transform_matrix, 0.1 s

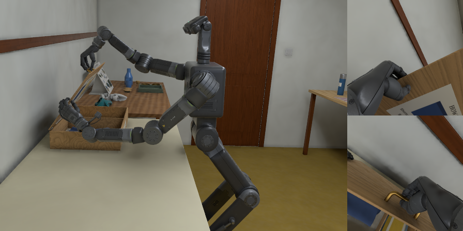R 609 -270 1200, -11 -1 -99, 99 1 -11, 2, tips 16 37 124, 21 54 125, 4 55 125, -12 57 121, -28 53 110. L 660 -4 1068, 26 -89 37, -78 -42 -46, 9, tips 16 -36 122, 21 -58 124, 4 -61 124, -13 -59 122, -27 -64 109. Base. Camera 274 1748 1447, -8 -97 -24, -100 7 5
right matrix: -0.006 0.994 -0.107 0.609 1.000 0.006 -0.007 -0.270 -0.006 -0.107 -0.994 1.200; gripper: 0.002; thumb: 0.016 0.037 0.124; index: 0.021 0.054 0.125; middle: 0.004 0.055 0.125; ring: -0.012 0.057 0.121; little: -0.028 0.053 0.110
left matrix: -0.569 -0.781 0.257 0.660 0.171 -0.419 -0.892 -0.004 0.804 -0.464 0.372 1.068; gripper: 0.009; thumb: 0.016 -0.036 0.122; index: 0.021 -0.058 0.124; middle: 0.004 -0.061 0.124; ring: -0.013 -0.059 0.122; little: -0.027 -0.064 0.109
base: 0.000 0.000 0.000

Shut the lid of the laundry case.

right matrix: 0.000 0.994 -0.106 0.608 1.000 0.000 -0.002 -0.270 -0.002 -0.106 -0.994 1.201; gripper: 0.000; thumb: 0.017 0.059 0.114; index: 0.020 0.041 0.120; middle: 0.005 0.049 0.122; ring: -0.012 0.054 0.120; little: -0.026 0.050 0.109
left matrix: -0.569 -0.781 0.258 0.661 0.171 -0.420 -0.891 -0.004 0.804 -0.463 0.373 1.069; gripper: 0.006; thumb: 0.016 -0.038 0.122; index: 0.021 -0.061 0.124; middle: 0.004 -0.064 0.124; ring: -0.013 -0.061 0.122; little: -0.027 -0.067 0.109
